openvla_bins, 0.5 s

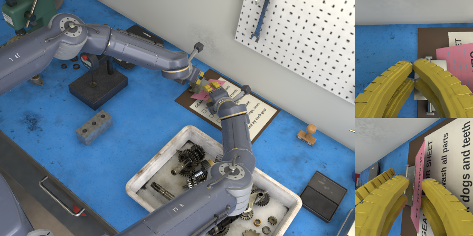R 119 -101 1401, -23 -41 88, 36 80 47, 16. L 65 -159 1447, 31 4 95, 84 46 -29, 0. Camera 1063, 7 -62 -78

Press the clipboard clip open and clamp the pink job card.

147 141 119 128 128 128 31 128 128 128 128 128 128 0
